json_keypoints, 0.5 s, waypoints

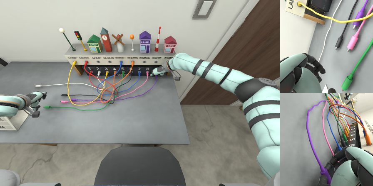R 615 -105 32, 36 0 -93, 0 100 0, 3, tips 15 27 90, 16 47 91, 5 38 52. L 402 538 47, 1 42 -91, -100 0 -1, 22, tips 14 -15 91, 13 -64 91, 5 -36 62. Base. Head 0 46. Camera 167 2 502, 55 0 -83, 0 -100 0
{"right": {"points": [571.9, -105.4, 143.9, 614.9, -117.0, 31.8, 615.0, -93.7, 31.9], "thumb": [14.7, 26.6, 90.2], "index": [15.7, 47.0, 91.2], "middle": [5.3, 38.1, 52.5]}, "left": {"points": [401.2, 488.1, 155.5, 381.0, 538.4, 46.3, 423.4, 538.3, 46.7], "thumb": [13.5, -15.2, 90.6], "index": [13.4, -64.1, 91.2], "middle": [5.1, -36.3, 62.0]}, "base": [0.0, 0.0, 0.000], "head": [0.003, 0.798]}

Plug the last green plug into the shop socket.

{"right": {"points": [572.2, -105.3, 144.0, 614.9, -115.5, 31.9, 615.1, -95.5, 31.9], "thumb": [15.5, 32.8, 87.5], "index": [17.0, 40.0, 87.1], "middle": [5.4, 37.3, 53.0]}, "left": {"points": [397.3, 489.5, 142.6, 376.9, 540.1, 33.7, 419.3, 540.0, 33.9], "thumb": [13.5, -15.3, 90.6], "index": [13.7, -64.2, 91.3], "middle": [5.2, -36.5, 61.7]}, "base": [0.0, -0.5, 0.000], "head": [0.005, 0.796]}
